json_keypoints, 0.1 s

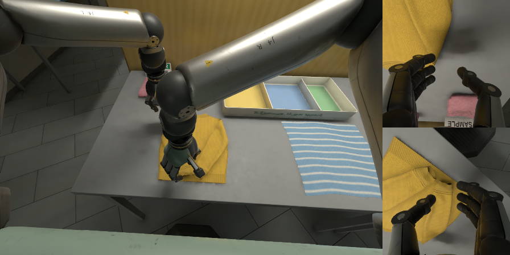R 345 42 77, -1 -1 -100, -65 76 0, 38, tips 0 -28 144, 23 27 147, 0 27 146, -23 27 147. L 587 144 86, 2 0 -100, 0 100 0, 40, tips 0 29 145, 23 -28 147, 0 -28 146, -23 -28 147. Base. Head 3 52. Camera 130 5 559, 61 3 -79, 5 -100 0
{"right": {"points": [346.6, 42.4, 197.0, 363.9, 19.6, 76.9, 326.4, 63.5, 77.1], "thumb": [0.0, -28.4, 144.4], "index": [23.0, 26.8, 146.6], "middle": [0.0, 27.1, 146.4], "ring": [-23.0, 27.0, 146.6]}, "left": {"points": [585.1, 143.9, 206.0, 587.0, 173.8, 86.0, 586.9, 114.1, 86.0], "thumb": [0.0, 29.5, 144.7], "index": [23.0, -27.7, 146.7], "middle": [0.0, -27.9, 146.5], "ring": [-23.0, -27.6, 146.5]}, "base": [0.0, 0.0, 0.000], "head": [0.051, 0.907]}

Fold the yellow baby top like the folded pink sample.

{"right": {"points": [344.1, 58.8, 196.3, 358.9, 33.5, 76.4, 328.1, 82.8, 76.2], "thumb": [0.0, -29.1, 144.7], "index": [23.0, 26.9, 146.5], "middle": [0.0, 27.0, 146.5], "ring": [-23.0, 27.1, 146.5]}, "left": {"points": [585.2, 143.8, 205.9, 587.2, 174.0, 86.0, 587.0, 114.0, 85.9], "thumb": [0.0, 30.0, 144.8], "index": [23.0, -28.1, 146.8], "middle": [0.0, -28.1, 147.1], "ring": [-23.0, -27.7, 146.5]}}
